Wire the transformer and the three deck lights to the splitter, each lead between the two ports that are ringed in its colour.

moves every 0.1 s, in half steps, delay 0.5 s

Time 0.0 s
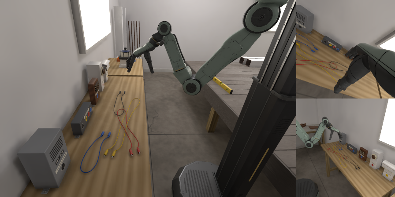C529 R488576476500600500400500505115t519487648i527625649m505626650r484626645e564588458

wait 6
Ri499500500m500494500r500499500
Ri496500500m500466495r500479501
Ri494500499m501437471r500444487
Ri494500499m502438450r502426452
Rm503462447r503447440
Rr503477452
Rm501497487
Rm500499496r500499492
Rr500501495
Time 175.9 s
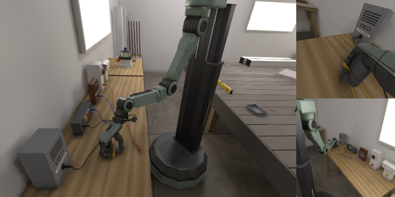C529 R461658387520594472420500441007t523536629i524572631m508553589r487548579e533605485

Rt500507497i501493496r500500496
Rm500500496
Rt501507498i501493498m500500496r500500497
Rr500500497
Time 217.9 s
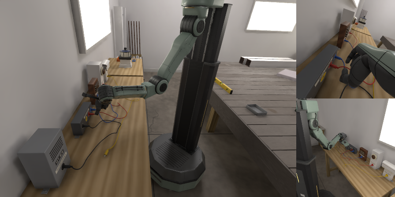C529 R424640458466594506498493600011t522535629i524578630m508552589r487548579e516599476

hold
hold
hold
hold
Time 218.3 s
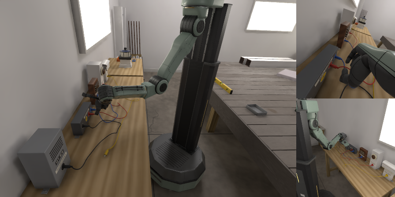C529 R424640458466594506498493600011t522535629i524578630m508552589r487548579e516599476

hold
hold
hold
hold
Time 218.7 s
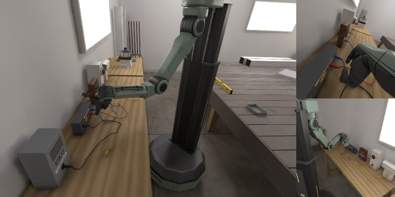C529 R424640458466594506498493600011t522535629i524578630m508552589r487548579e516599476

hold
R502500499500498500500t500499500
R507500486500488500500i500501500
R516500470498474501500
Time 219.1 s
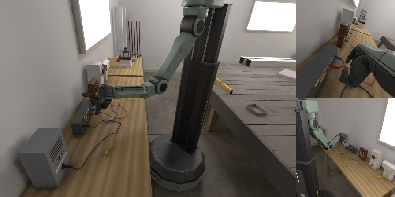C529 R424640458466594506498493600011t522535629i524578630m508552589r487548579e516599476

R523500455497460499500
R529500446497452499500
R530500441498448501500
R530500441497446499500
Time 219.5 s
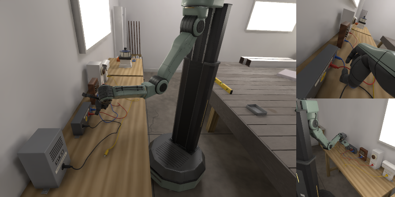C529 R424641457466594505496493600011t522535629i524578630m508552589r487548579e517600476

R530500441497446499500
R529500439497446499500
R529500439497446499500
R529500439497446499500
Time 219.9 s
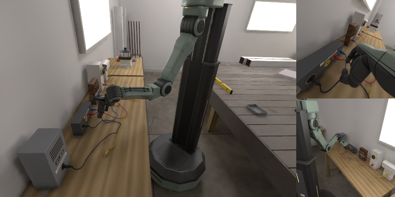C529 R429640446466594493465495594012t522534629i524579631m508552589r487548579e527606480

R529502439498446497500
R529502439498446497500
R527504440499446498500
R526508439498446497500
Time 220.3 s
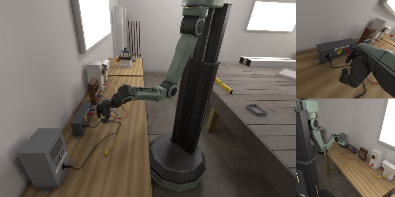C529 R436640432473594479430496572012t522534629i524579631m508552589r487548579e536610485

R526512439498446497500
R525514444496450498500
R520514455496460498500
R515514465499470498500
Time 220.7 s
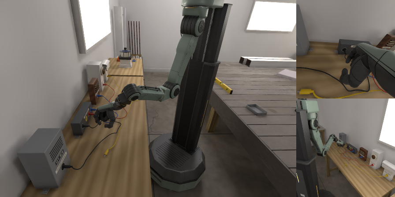C529 R443641418485594470407498537012t522534629i524579631m508552589r487548579e539612487

R508508483499484498500
R502502496
hold
R500500500500500500500
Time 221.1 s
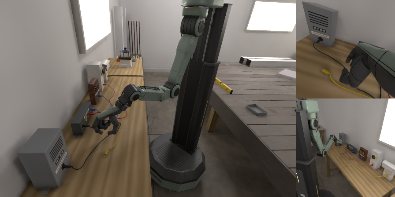C529 R449643405499594466400499499012t522534629i524579631m508552589r487548579e538612488

hold
hold
hold
hold
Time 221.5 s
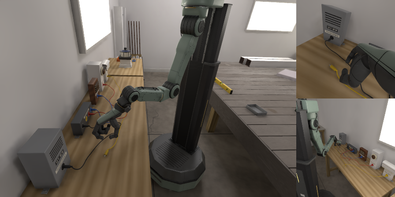C529 R451645401504594466401500489012t522534629i524579631m508552589r487548579e538612487

hold
hold
R501502497
R503516479
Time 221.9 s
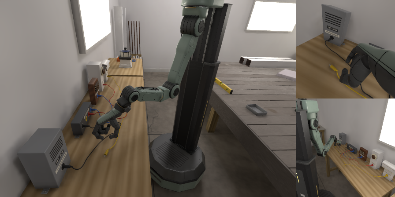C529 R451645401504594466401500489012t522534629i524579631m508552589r487548579e538612487

R506530459
R508542451
R507550454
R505546472
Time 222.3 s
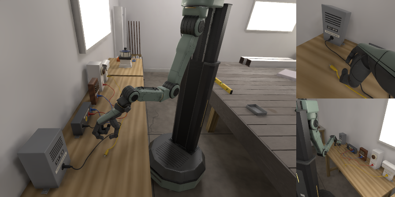C529 R451645401504594466401500489012t522534629i524579631m508552589r487548579e538612487

R502536492
R500520500
R501506502
hold
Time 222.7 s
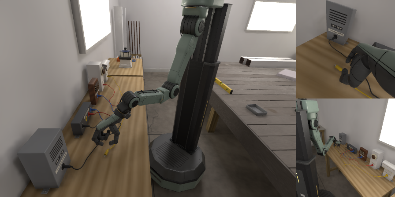C529 R452652393504594466401500489012t522534629i524579631m508552589r487548579e536610482

hold
hold
Ri499500500
Rt499500501
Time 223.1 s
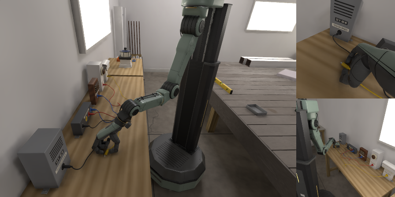C529 R452658390504594466401500489012t522534628i524578630m508552589r487548579e536609482

hold
Rt499499501
hold
hold
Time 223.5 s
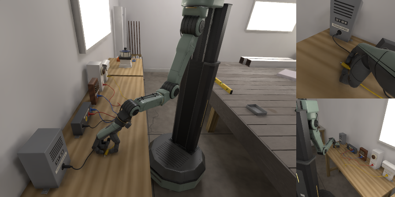C529 R452658390504594466401500489012t523535628i524578630m508552589r487548579e537610482

Rt499499501
Rt500503500i501496500
Rt500504500i501495500
hold
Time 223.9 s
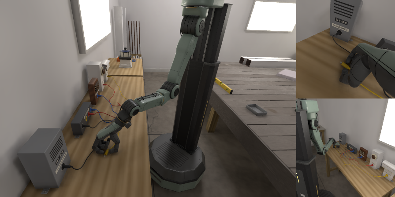C529 R452658390504594466401500489011t522535628i523578630m508552589r487548579e537610482

Ri500495500
Ri500495500
Rt499502500
Ri500495500
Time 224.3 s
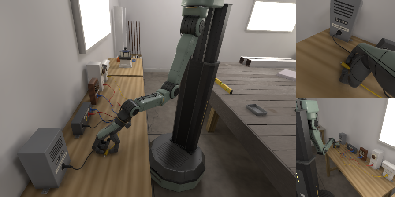C529 R452658390504594466401500489010t523536628i524577630m508552589r487548579e537610482

Rt499503500i500495500
Rt500501500i500498499
Rt501504498i501496497m500500497r500500497
Rt501507497i501494496m500499496r500500496
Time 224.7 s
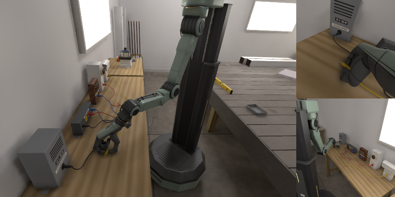C529 R452658390504594466401500489004t523539628i524571630m508552589r487548579e537610482

hold
Rt500508498i501492497m500500496r500500497
Rm500500496r500500497
Rm500500496r500500497
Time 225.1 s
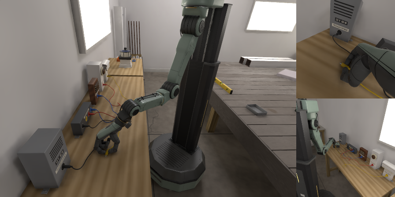C529 R452658390504594466401500489002t522540628i524568631m508552589r487548579e537610482

Rt501508497m500500496r500500497
Rm500500496r500501497
hold
Rm500501497r500501497
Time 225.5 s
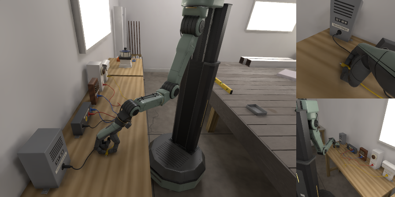C529 R452658390504594466401500489000t523541628i525567630m508552584r487549575e537610482

hold
hold
Rm500501498r500502498
R500492500
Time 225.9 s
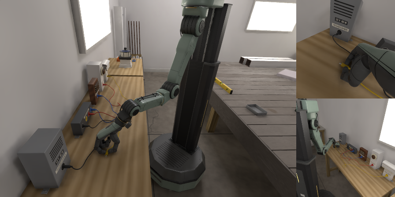C529 R452658390504594466401500489000t523541628i525567630m508552579r487549571e537610482

R498478501
R494458509500508500500t501506498i501494497
R491442523501518502500t501503499i501496498m500501500
R487442541499532503500
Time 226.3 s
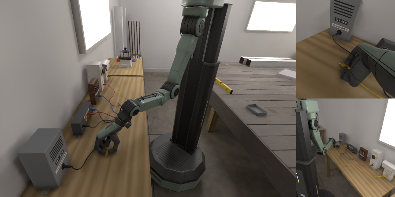C529 R452658390504594466401500489000t523541628i525567630m508553577r487550569e537610482

R479452555501546504500t501504498i501495497
R476466560501552504500t501506498i501494497
R474478561502554503500t501507497
R474488561503554505500i501493496
